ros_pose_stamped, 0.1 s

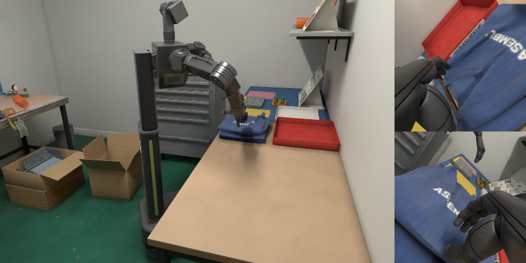R 402 -208 907, 15 23 -96, 53 80 28, 28, tips 12 19 105, 18 60 105, 3 60 105, -11 60 102, -23 62 92. L 467 73 957, 0 0 -100, -75 66 0, 81, tips 12 31 89, 17 -110 89, 3 -110 91, -10 -111 88, -26 -106 69. Base. Camera -236 -1684 1496, 23 90 -37, 97 -26 -2
right_pose: {position: {x: 0.4024, y: -0.2082, z: 0.9070}, orientation: {x: 0.284, y: 0.949, z: 0.135, w: 0.039}}
right_gripper: {position: 0.0277}
right_thumb: {thumb_x: 0.0123, thumb_y: 0.0193, thumb_z: 0.1047}
right_index: {index_x: 0.0176, index_y: 0.0598, index_z: 0.1055}
right_middle: {middle_x: 0.0032, middle_y: 0.0596, middle_z: 0.1055}
right_ring: {ring_x: -0.0106, ring_y: 0.0604, ring_z: 0.1023}
right_little: {little_x: -0.0234, little_y: 0.0618, little_z: 0.0921}
left_pose: {position: {x: 0.4666, y: 0.0731, z: 0.9565}, orientation: {x: -0.414, y: 0.910, z: -0.002, w: 0.001}}
left_gripper: {position: 0.0806}
left_thumb: {thumb_x: 0.0124, thumb_y: 0.0309, thumb_z: 0.0887}
left_index: {index_x: 0.0173, index_y: -0.1101, index_z: 0.0894}
left_middle: {middle_x: 0.0031, middle_y: -0.1105, middle_z: 0.0911}
left_ring: {ring_x: -0.0104, ring_y: -0.1109, ring_z: 0.0879}
left_little: {little_x: -0.0260, little_y: -0.1056, little_z: 0.0693}
base: {forward: 0.0000, left: 0.0000, turn_left: 0.000}

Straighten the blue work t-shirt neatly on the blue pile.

right_pose: {position: {x: 0.4040, y: -0.2079, z: 0.9273}, orientation: {x: 0.284, y: 0.950, z: 0.123, w: 0.036}}
right_gripper: {position: 0.0324}
right_thumb: {thumb_x: 0.0123, thumb_y: 0.0183, thumb_z: 0.1047}
right_index: {index_x: 0.0176, index_y: 0.0608, index_z: 0.1055}
right_middle: {middle_x: 0.0032, middle_y: 0.0606, middle_z: 0.1055}
right_ring: {ring_x: -0.0106, ring_y: 0.0614, ring_z: 0.1023}
right_little: {little_x: -0.0234, little_y: 0.0628, little_z: 0.0922}
left_pose: {position: {x: 0.4664, y: 0.0731, z: 0.9566}, orientation: {x: -0.414, y: 0.910, z: -0.002, w: 0.002}}
left_gripper: {position: 0.0805}
left_thumb: {thumb_x: 0.0121, thumb_y: 0.0305, thumb_z: 0.0892}
left_index: {index_x: 0.0173, index_y: -0.1101, index_z: 0.0895}
left_middle: {middle_x: 0.0035, middle_y: -0.1102, middle_z: 0.0910}
left_ring: {ring_x: -0.0104, ring_y: -0.1109, ring_z: 0.0880}
left_little: {little_x: -0.0259, little_y: -0.1056, little_z: 0.0693}
base: {forward: 0.0001, left: 0.0000, turn_left: 0.000}
